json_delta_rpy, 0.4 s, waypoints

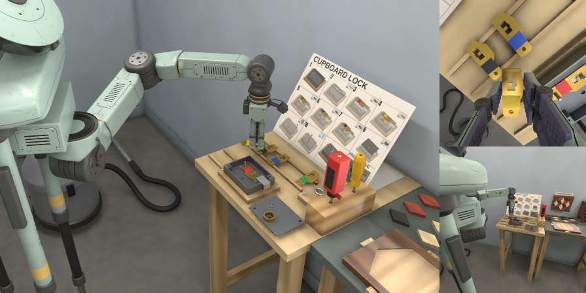R 738 184 79, 0 0 -100, -29 -96 0, 29. Base. Camera 464 -1026 932, 10 81 -58, 99 -12 0

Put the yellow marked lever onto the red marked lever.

{"arm": {"position": {"x": -23.8, "y": -71.9, "z": 0.0}, "rotation": {"roll": -0.6, "pitch": 0.0, "yaw": -33.5}, "grip": 0.16}}
